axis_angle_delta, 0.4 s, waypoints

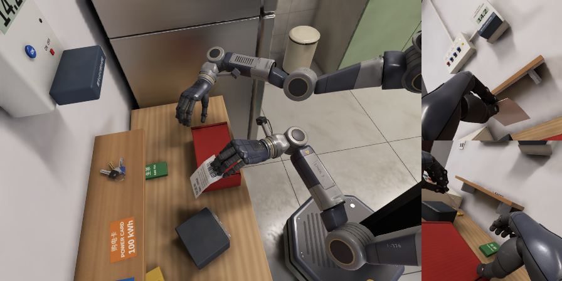R 690 -182 142, 9 62 -78, 49 66 57, 69, tips 15 5 125, 21 89 125, 4 89 125, -12 90 121, -28 91 108. L 597 12 189, 78 43 -46, -40 -22 -89, 0, tips 14 -41 124, 21 -50 125, 5 -54 124, -12 -48 121, -27 -51 110. Base. Camera 541 333 768, 11 -57 -81, -99 -10 -7

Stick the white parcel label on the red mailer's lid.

right position: 0.0 0.0 0.0; gripper: 7.0; thumb: 0.0 0.0 0.0; index: 0.0 0.0 0.0; middle: 0.0 0.0 0.1; ring: 0.0 0.0 0.0; little: 0.0 0.0 0.0
left position: 1.4 -9.4 -0.4; rotation: -0.04 0.03 -1.00 9.7; thumb: 0.2 -1.4 -0.5; index: -0.1 0.4 -0.2; middle: 0.0 0.3 -0.2; ring: 0.0 0.0 0.0; little: 0.0 0.0 0.0
base: 0.0 0.0 0.0
